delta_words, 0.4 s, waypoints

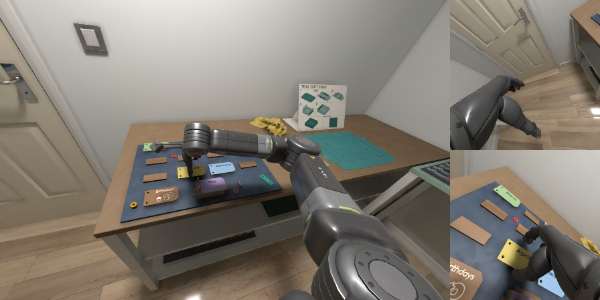R -95 419 420, -1 100 1, -29 -1 96, 69, tips 15 4 124, 24 89 125, 7 89 125, -10 41 65, -22 40 59. L -554 181 -104, 0 100 0, 61 0 -80, 96, tips 15 12 123, 21 -106 124, 4 -106 125, -13 -107 122, -28 -104 102. Base. Head -38 30. Camera 470, 7 61 79, 99 -11 0

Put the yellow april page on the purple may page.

R down 26 tipaway 0t500500500i500500500m500500500r500500500l500500499
